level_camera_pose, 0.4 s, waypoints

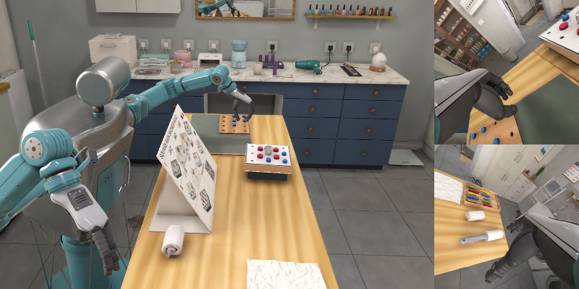R -229 515 573, 0 100 0, 71 0 -71, 96, tips 15 -12 123, 21 106 124, 4 106 125. L 121 644 1586, 0 100 0, -100 0 -8, 22, tips 16 -28 124, 24 -66 125, 7 -65 125. Base. Camera 1588, 0 44 90, 100 -1 0
R443629393500600500571500429096t500500500i500500500m500500500 L530661647500600500400500492022t500500500i500500500m500500500 B500500500

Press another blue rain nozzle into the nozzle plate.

L523670678500600500403500475023
